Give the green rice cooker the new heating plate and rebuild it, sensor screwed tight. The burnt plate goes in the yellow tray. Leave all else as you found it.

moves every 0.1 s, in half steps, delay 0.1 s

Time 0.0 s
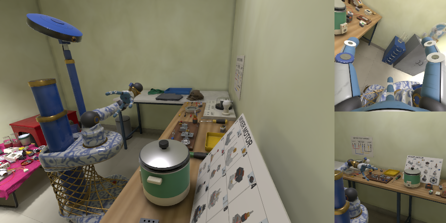C520 R431558450469520407405499531142t500418647i571541647m429541647e401590556

hold
R500496500
R500488500e500488500
R500478500e497476499
R500468500e498468501
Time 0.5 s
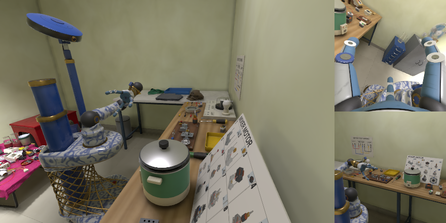C520 R431555450469520407405499531142t500418647i571541647m429541647e401587556

R500458500e500460500
R500450500e502452499
R499446498e504448499
R499454498e502456499
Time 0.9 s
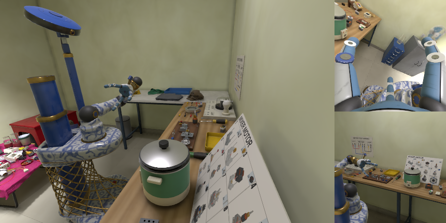C520 R431545450469520407405499531142t500418647i571541647m429541647e401577556

R500462500e500464500
R500466500e499466498
R500460500e500460500
R500458500e502460499
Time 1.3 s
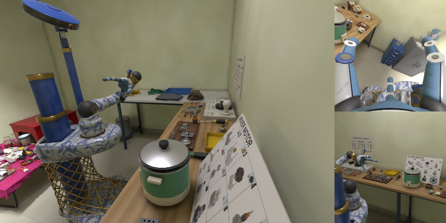C520 R431537450469520407405499531142t500418647i571541647m429541647e401569556

R500468500e499468498
R499464498e500464500
R499456498e500456500
R500456500e500456500
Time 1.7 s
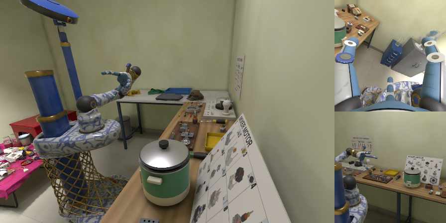C520 R431528450469520407405499531142t500418647i571541647m429541647e402560556

R500462500e500462500
R500468500e499468498
R500462500e500462500
R500462500e499462498
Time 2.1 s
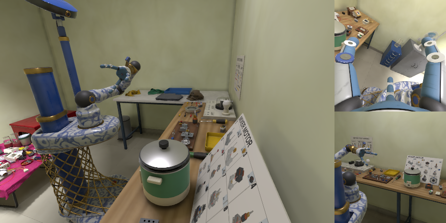C520 R431521450469520407405499531142t500418647i571541647m429541647e402554556

R500460500e500460500
R500462500e500462500
R500466500e500468500
R500470500e499470498
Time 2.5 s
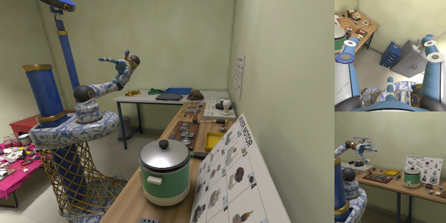C520 R431512450469520407405499531142t500418647i571541647m429541647e401544556

R499474498e497470499
R499482498e496476501
Re500494500
hold
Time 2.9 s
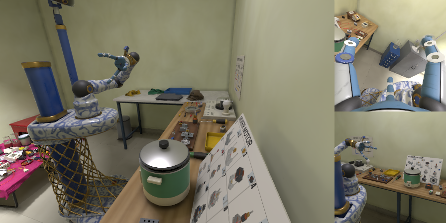C520 R431508450469520407405499531142t500418647i571541647m429541647e401540556

hold
hold
B501500499
B504502494
B510506485
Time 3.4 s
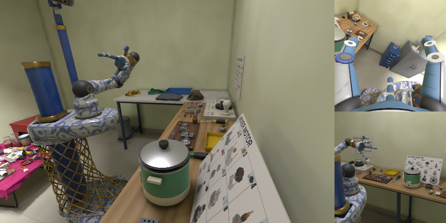C520 R431508450469520407405499531142t500418647i571541647m429541647e402540556

R503500501 B518510474
B525514464
B532517456
B537519449
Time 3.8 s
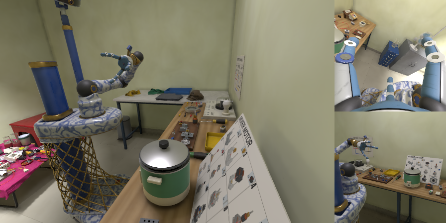C520 R437508448461520410408499539142t500418647i571541647m429541647e420540557

B540520443
B543522439
B546523436
B547523435
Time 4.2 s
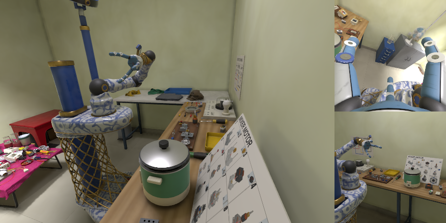C520 R449508444446520418416499555142t500418647i571541647m429541647e452540553

B546523435
B543522439
B540520443
B536518449
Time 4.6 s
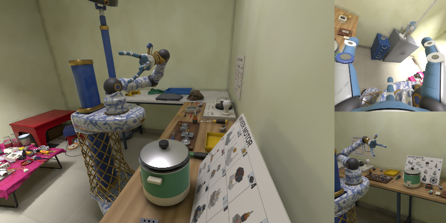C520 R461508437432520430428499570142t500418647i571541647m429541647e484540544

B531516456
B524513466
B518510475
B511506485
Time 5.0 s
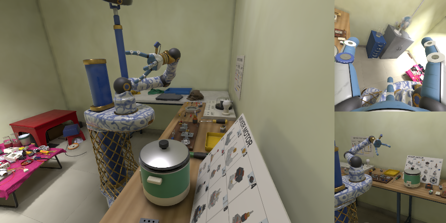C520 R468508431423520439437499578142t500418647i571541647m429541647e502540536

hold
hold
hold
hold
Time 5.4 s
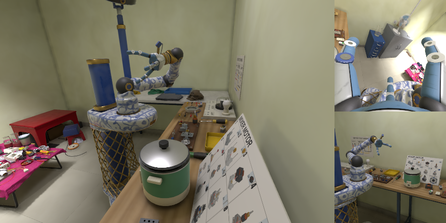C520 R468508430422520440439499579142t500418647i571541647m429541647e503540535

R509508480510496493500t500501500i499500500m501500500
R517518456520490485500t500507500i494497500m506497500
R524528431528484478500t500512500i490494500m510494500
R530536416534478473500t500511500i491494500m509494500
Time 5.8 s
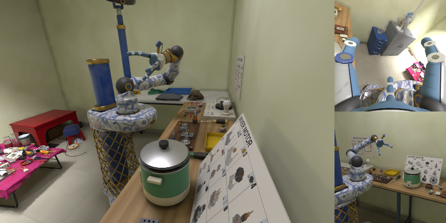C520 R471511424427531439435495576138t500423647i567539647m433539647e505528531

R533538408538474468500t500509499i491495499m509495499
R536540405536468467500t500506500i497498500m503498500
R536540405533466464500t500505500i497498500m503498500
R534540404530464465500t500497501i495497501m505497501
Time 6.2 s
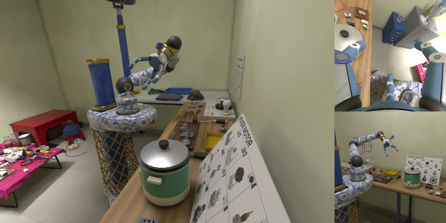C520 R479521404450562440420493560116t500435647i558533647m442533647e504501517

R532542403528462464500t500509502i479488500m521488500
R534544404525460464500t500501500i498499500m502499500
R534544404519458462500t500508500i493496500m507496500
R536546405517458463500t500498498i509505499m491505499
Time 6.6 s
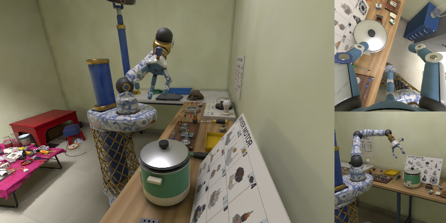C520 R487531383483583446407505536098t500439648i547527648m453527648e493477495

R531552412515460469500t500498499
R530558420513462475500
R525562437512468484500
R520562455510476493500
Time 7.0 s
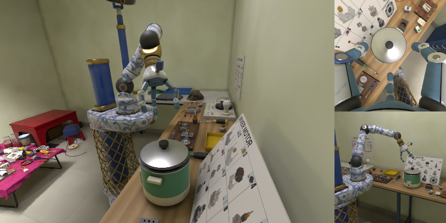C520 R495543365514589457403521512108t500437647i554531647m447531647e482469469

R512554472507484500500m499501500
R507540483505490503500
R503522492
hold
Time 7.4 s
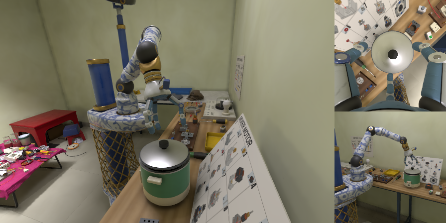C520 R497554360517591464402520503109t500437647i554531647m446531647e484473461

hold
hold
hold
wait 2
R497522498506500502500t500506500i495497500m505497500
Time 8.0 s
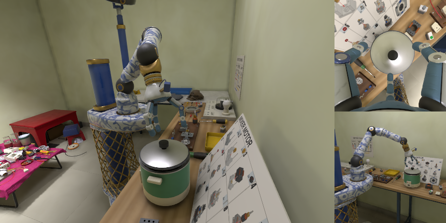C520 R497554360518591463402520502109t500437647i554531647m446531647e484473461

R492544494509500504500t500512500i490495500m509495500
R491552491509500504500t500512500i489494500m510494500
R493546495506500502500i489494500m510494500
R496534499t500504500i490494500m510494500
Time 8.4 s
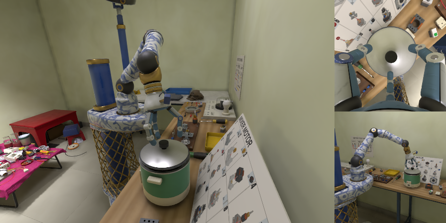C520 R496564359515594469402517504085t500449647i543525647m456526647e486478455

R498522499t500503500i490494500m510494500
R500512500t500505500i490494500m510494500
Rt500509500i490494500m510494501
Rt500512500i489494500m510494501
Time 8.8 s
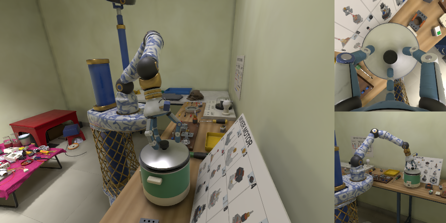C520 R496567359515594470402517504063t500455647i532518647m468518646e487479454

Rt500512500i489494500m510495501
Rt500512500i489494500m510494500
R500500500t500513500i489494500m510494500
Rt500513500i493496500m510494500
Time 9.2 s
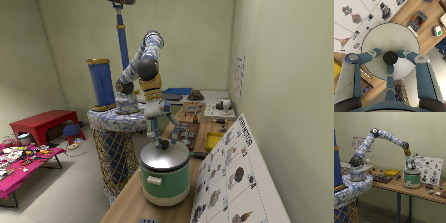C520 R496567359515594469402517504034t500471647i520511647m480512647e487479454

Rt500513500i500500499m501500500
Rt500502499i495497498m504498498
R500498500t500504496i488493494m510494494
R498488499t500507495i483489492m515489492
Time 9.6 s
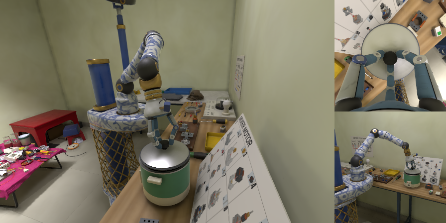C520 R496567359516594469402517504030t500475647i519511647m481511647e487479454

R497474498t500510495i483490491m516491492
R487466494t500511496i484492493
R472466488500502500500
R450478474500504500500
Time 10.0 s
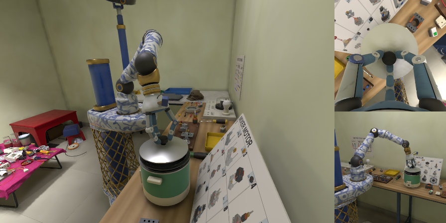C520 R493561357515594469402517504028t500475646i518510647m481510647e485477454

R431492466500506500500i485491492e484506467
R419500459500508500500
R411502456500508500500
R409502455500508500500
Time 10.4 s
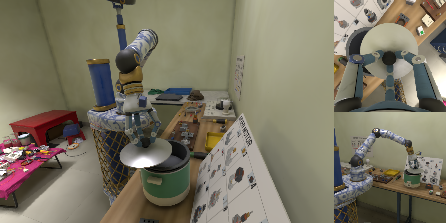C520 R476560349514594469402517509028t500475646i518510647m481510647e480478445

R412504457499508502500
R426504462499508502500
R440508470500508500500
R458522480500506500500
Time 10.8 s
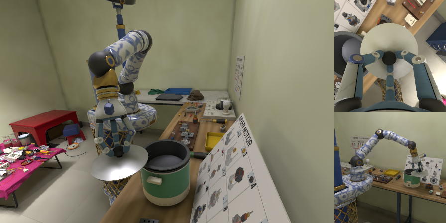C520 R459562341511594468403517515028t500475646i518510647m481510647e474481436

R474538489497506500500
R489560495
R497580498500502500500e510532475
R500594500
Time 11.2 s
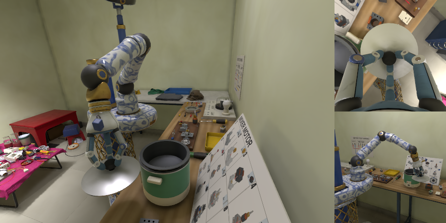C520 R456574339511594468403517518028t500475646i518510647m481510647e474486431

R499600502
R499596502
R499590502
R502576501
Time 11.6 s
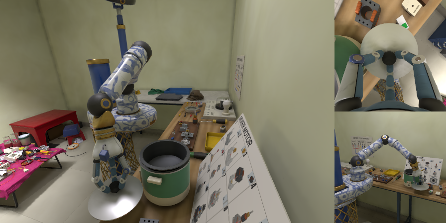C520 R456596339511594468403517518028t500475646i518510647m481510647e474494424

R500558500
R500538500
R499526502
Re507510497
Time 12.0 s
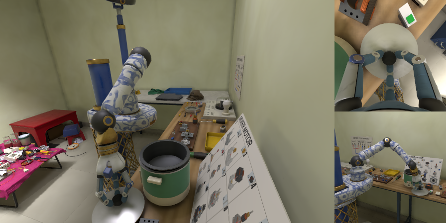C520 R456606339511594468403517518028t500475646i518510647m481510647e473499421

R500502500
hold
hold
hold
Ri484492492m516493493
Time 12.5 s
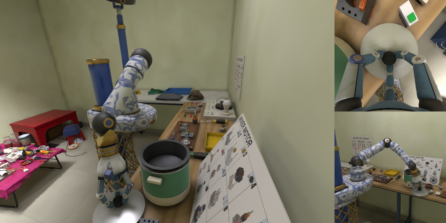C520 R456606339511594468403517518028t500475646i518510647m481510647e474500421

Rt500508497i488494494m512495495
Rt500503499i496498498m504498498
R500496500t500499500i501500500m499500500
Rt500498500i501500500m499500500
R500496500t500498500i501500500m499501500
R500482500t500498500i502501500m498501500
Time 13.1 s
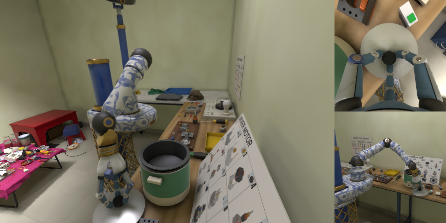C520 R456606339511594468403517518033t500472647i519511647m479511647e474500421

R502462501t500495500i505503500m494503500
R503436502503500502500t500496500i507504500m495503500
R507414505506500502500t500499500i505503499
R517402507512500504500
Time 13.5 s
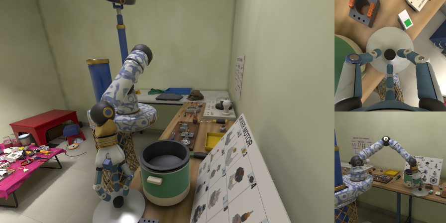C520 R457593339510595469403516518043t500468647i525514647m475514647e475494425

R526400511515500506500
R536410515515500506500t500501500
R542424517514500505500
R543446518512498504500e519498518
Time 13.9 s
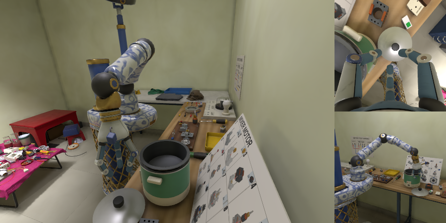C520 R463573343506598479402510519043t500470647i526515646m474514647e478489432

R547466521512498504500
R559480527512500504500
R574490533514500505500
R589498541517500504500
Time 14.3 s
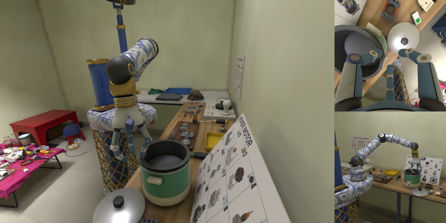C520 R476568349503599488402506520043t500470647i526515646m474514647e484490436

R591502540517500504500
R579510537515500503500
R562518530510498503500
R541522519507498500500
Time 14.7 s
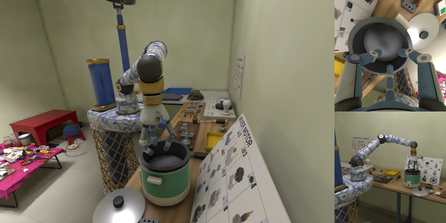C520 R493570357500600498402500520043t500470647i526515646m474514647e490493438

R520522509504500501500
R508514503
R502504501
hold
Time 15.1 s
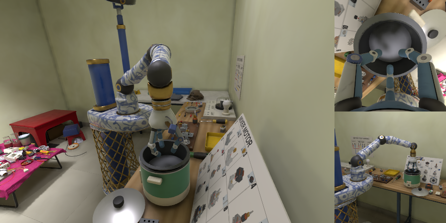C520 R496573358500600500402500520043t500470647i526515646m474514647e491495438

hold
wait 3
R500516500t500494500i505503500m495503499
R501536498t500489500i509506500m490506499
R500548497t500484500i513508500m486509500
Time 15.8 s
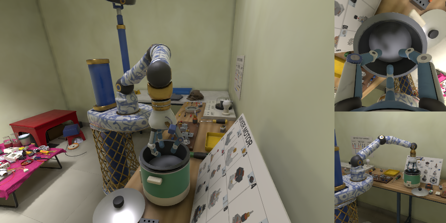C520 R496576358500600500402500520049t500467647i528516646m472515647e491497438

R500550500t500483500i515509500m485510500e512524494
R500540500t500483500i516509500m484510500e512522496
R501526498t500482500i517509500m484509500
R500512500t500482500i517509500m484509500
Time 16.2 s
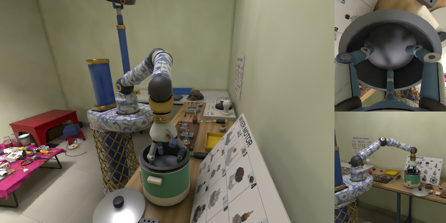C520 R496585358500600500402500520090t500446647i545527647m454527647e493501436

R500504500t500480499i520511499m479512499
Rt500480498i522513497m477514497
Rt500480496i524515495m475515495
Rt500479495i526516493m473516492
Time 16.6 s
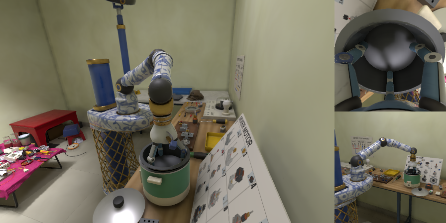C520 R496586358500600500402500520105t500437649i552530651m448529651e493501436

R500502500t500477493i528517491m472517490
R500492500t500476493i529517489m470518488
R500474500t500474492i530518487m468520486
R500444500t500473491i532519485m466521484
R500424503t500472490i534520483m465522482
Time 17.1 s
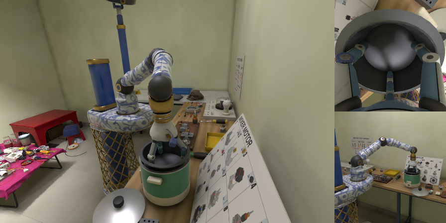C520 R496580358500600500402500520107t500437649i553530651m447530651e492498437

R496416509500498500500t500470490i535521482m463523481
R492420521500494500500t500470490i537523480m461525479
R486440544500486500500t500469489i539524478m459526477
R478462565500480500500t500468488i541525476m457527475
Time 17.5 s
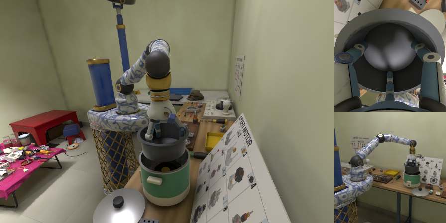C520 R495564363500600499401500514107t500436649i553530651m447529651e490488444

R473482586502474501500t500467487i541526476m457528475e494442574
R468494600502472501500t500466486i542526476e486440581
R466500606502470501500t500465486i543527476m457528474e474438585
R465502605502468501500t500464486e462440581
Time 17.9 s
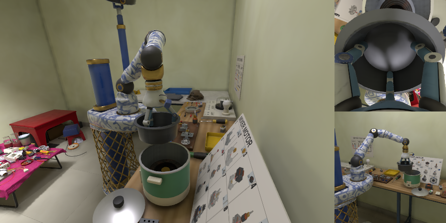C520 R488562383500600499400500494107t500436648i553529650m447529651e486475461

R466514596502468501500t500464485i543528475
R471530585502466501500t500463485i543528475m456529474
R480556567502466501500t500463484i544529474
R486576544502466501500m455530473
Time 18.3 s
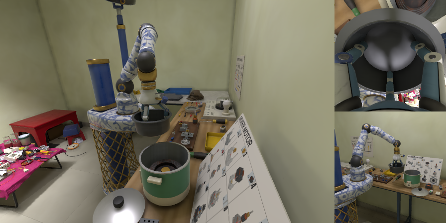C520 R482569401500600499405500469106t500436648i553529650m448529651e478466472

R493592524502468501500
R497600510502472501500i545531473m455531473
R498602503500478500500
R499596502500484500500
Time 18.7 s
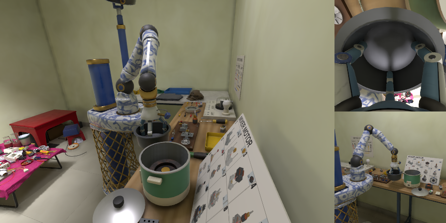C520 R481590404499600500414500450108t500435648i554531651m448529651e483472463

R499582502498490499500m454532473
R499564502
R499544502m454532472
R500526500
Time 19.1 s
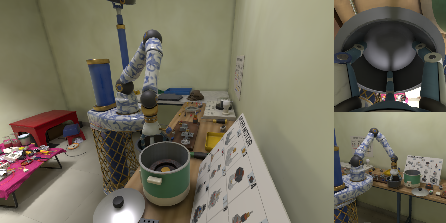C520 R481605405500600500416500446109t500435648i554531651m447530652e487478455

R500512500
Rm456531472
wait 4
Ri543529473m456531473
hold
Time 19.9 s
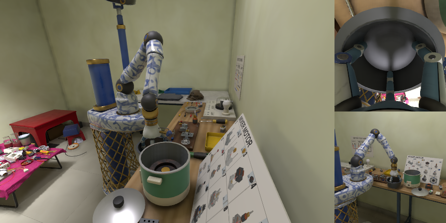C520 R481607405500600499416499446109t500435648i555531651m449529651e487479454

hold
Rm457531473
hold
hold
Ri543530472
hold
hold
hold
hold
Ri542531473
hold
hold
Ri542531472
hold
hold
Ri541531473m455531473
hold
hold
hold
Ri540531473m455532472
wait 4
Rt500491497i520516490m476517489
R500502500t500510499i506505495m491507494
Rt500514499i502501496m496503495
Rt500510499i501498497m499500497
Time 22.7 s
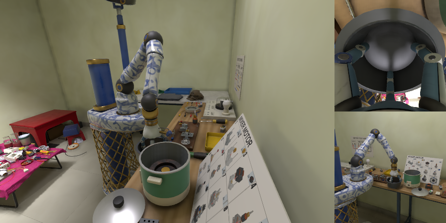C520 R481607405500600500416500446096t500445647i549531649m453529649e487479454

Rt500506500i497495498m502497498
R498498499t500504500i494494499m507495499
R498486499t500505500i492494499m509494499
R501472498t500507500i490494500m510494500e501490520
